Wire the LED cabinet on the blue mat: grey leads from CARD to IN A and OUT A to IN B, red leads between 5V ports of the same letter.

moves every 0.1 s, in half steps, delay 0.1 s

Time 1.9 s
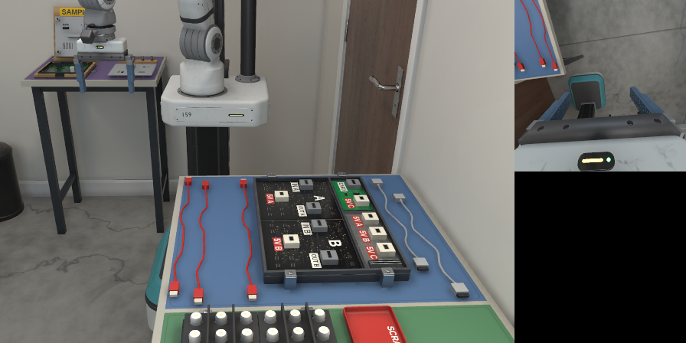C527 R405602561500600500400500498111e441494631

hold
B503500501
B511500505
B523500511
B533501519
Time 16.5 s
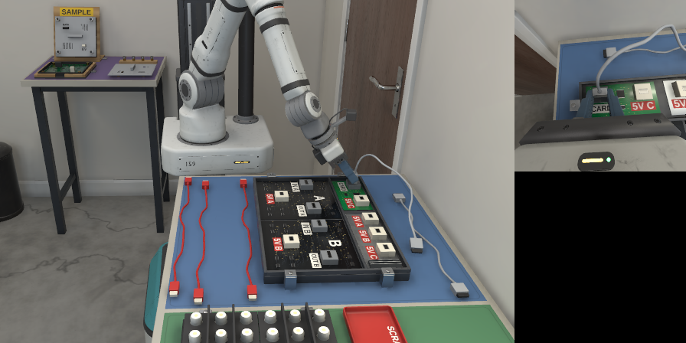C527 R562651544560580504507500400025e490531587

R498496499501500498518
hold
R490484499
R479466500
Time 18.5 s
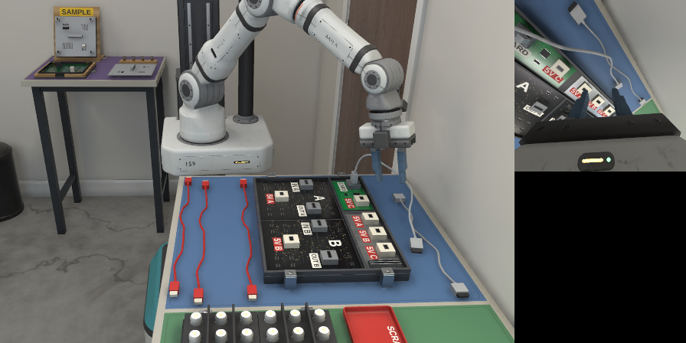C527 R577633502515597479586477454043e505543578

R546536439467464532500
R541546442467466532500
R531560449472468529500
R522568457477474526500
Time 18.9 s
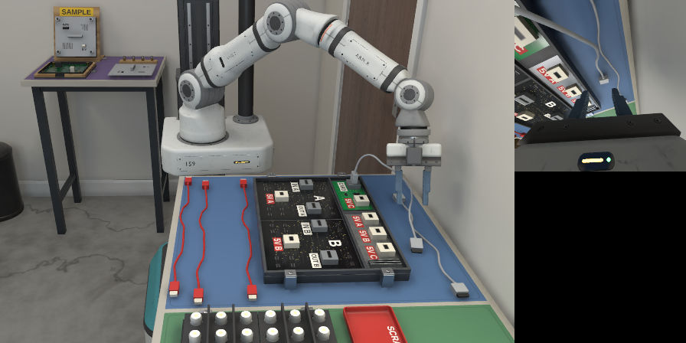C527 R586642490500592460598492481043e518557573

R512562468486484517500
R504546480
R499524491498498499500
hold
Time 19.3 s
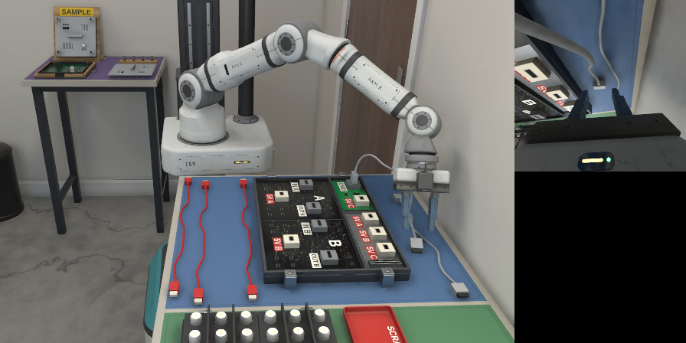C527 R588653484496588453600501492043e524569570

hold
hold
R499510497502502501500
R497522495
R499534491502502501500
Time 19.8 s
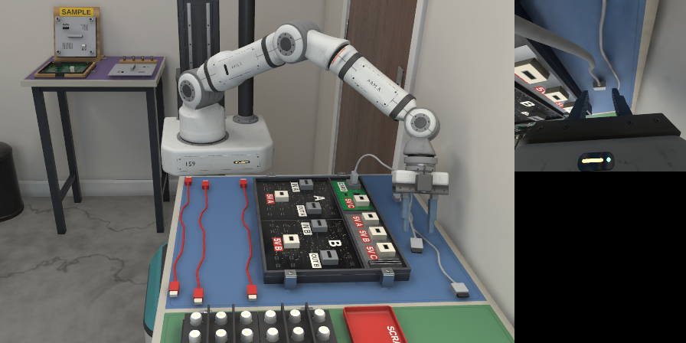C527 R588654484496588453600500492043e524569569

R499536491502502501500
R500528494
R499520496
hold
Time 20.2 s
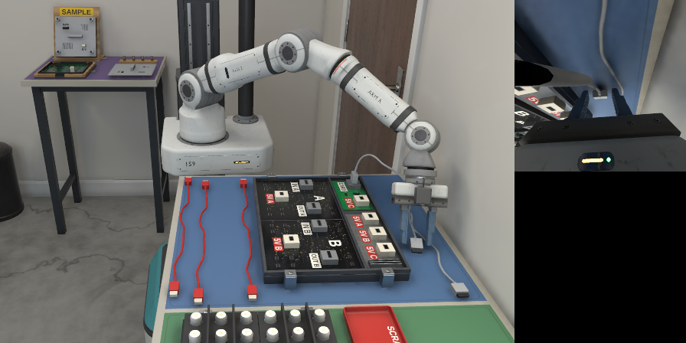C527 R587661482495589454600501490043e526574567

R500502500
hold
R500502500500500500460
R500502500500500500460
R500502500500500500460
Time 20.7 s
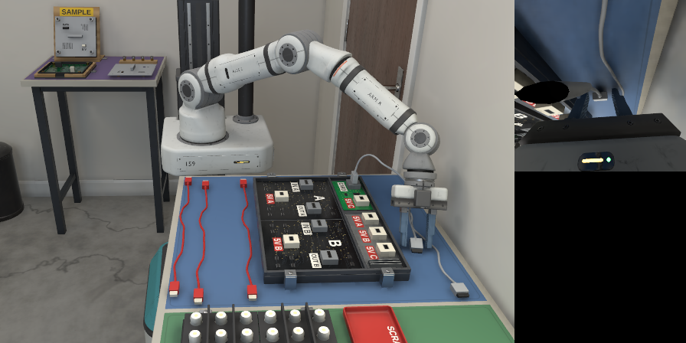C527 R587661482495589454600500490043e526575567

R498502499500500500463
hold
hold
hold
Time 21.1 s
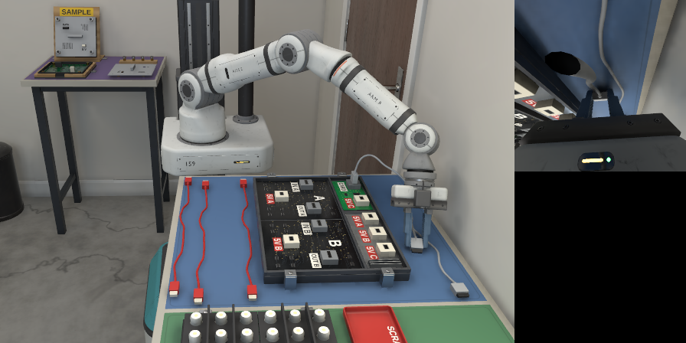C527 R588661482495589454600500490025e526575567

hold
R497488501
R495470503
R488442513506506494500
R475426526512514487500
R463426537519524479500
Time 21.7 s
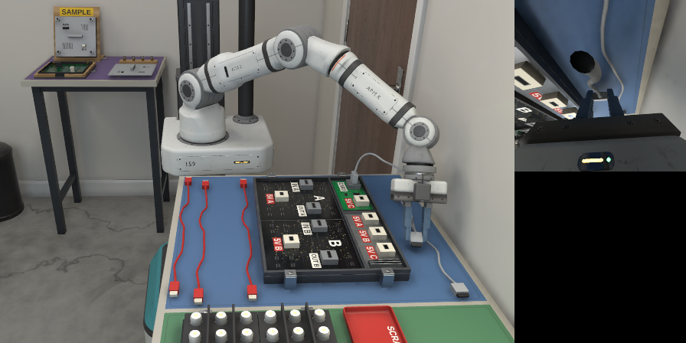C527 R586656483496589455599499489025e524570568

R452436546525532472500
R444448552529536467500
R440456557531536468500
R435464559533536468500
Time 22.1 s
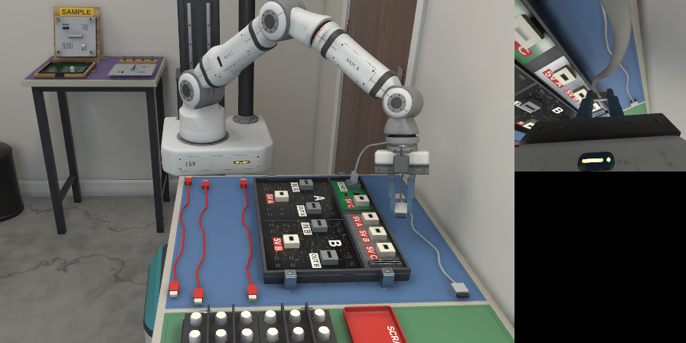C527 R577643492505595470593484468025e513554572

R435470559532538470500
R433476561532538470500
R432480563532538472500
R432486563534540473500
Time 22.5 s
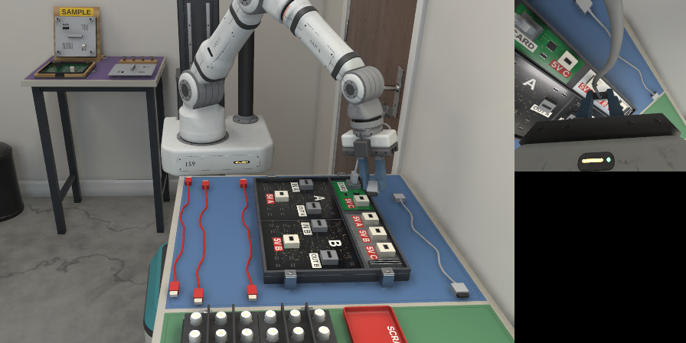C527 R564636504521597487577475441025e498540577

R434488563533540475500
R437494568532540477500
R438498571531540476500
R442504572531542476500
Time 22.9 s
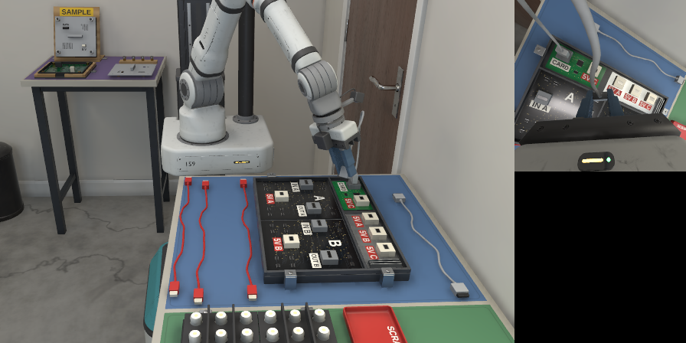C527 R551634517538593500551479417025e486531584

R444508573530542478500
R448518572527542479500
R454526567525540481500
R464540556519530485500
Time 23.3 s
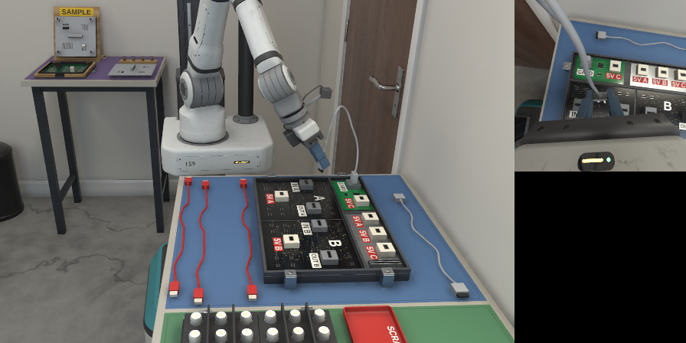C527 R539636532553585504521492403025e476525592

R474548542513518492500
R486544525
R493532510
R497516503
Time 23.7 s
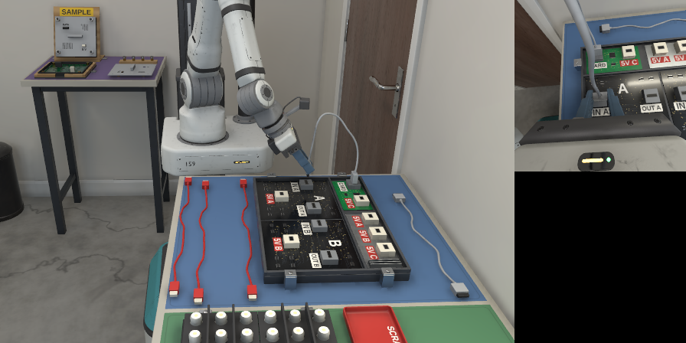C527 R534644542560580504506501400025e474524592

hold
hold
R502500501
hold
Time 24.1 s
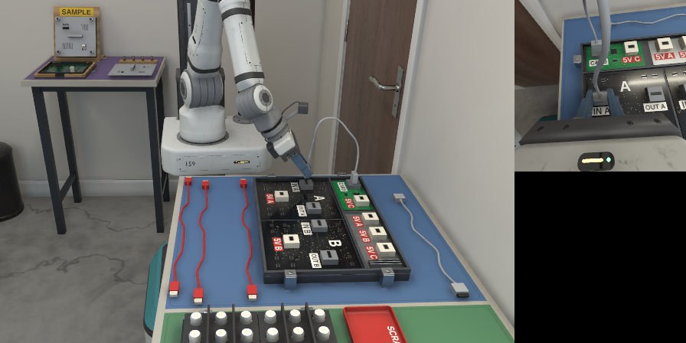C527 R533646542560580504506501400025e474525590

hold
R499504502
R499508502
R499512502
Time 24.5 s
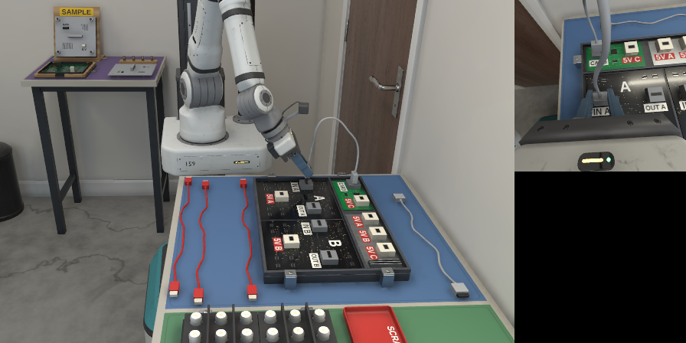C527 R533647542560580504506500400025e475525590

R500512500
R500512500
R500512500
R497512501
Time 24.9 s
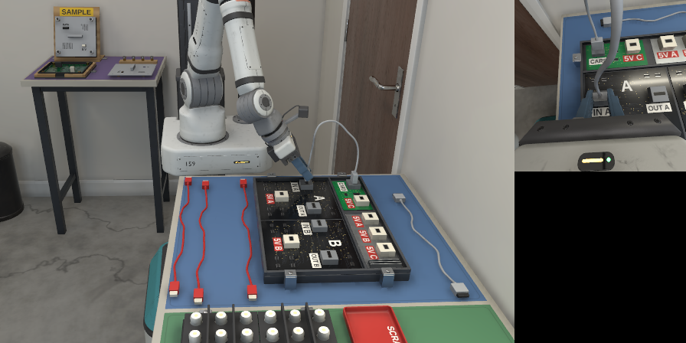C527 R534649542560580504506501400025e476526588

R497516501
R497520501
R498524499
R498528499
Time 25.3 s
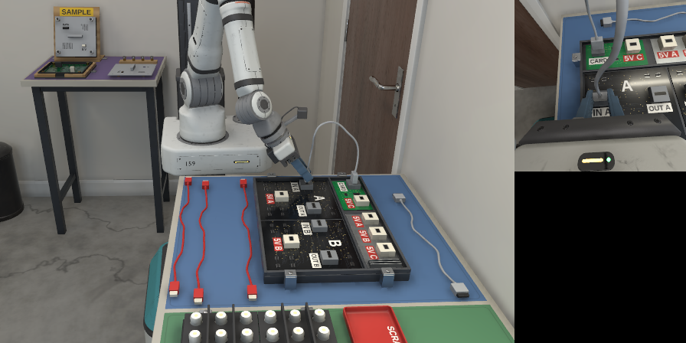C527 R534650542561579504506500400025e476526587

R498532499
R498534499
R501502498499500502500
R500502500501500504500
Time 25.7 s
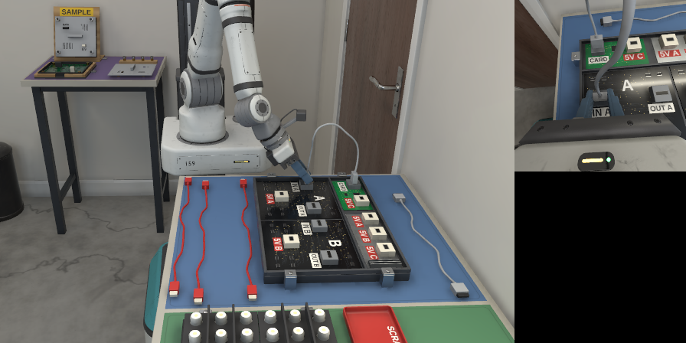C527 R533651542562578504506500400025e476527586

hold
hold
hold
hold
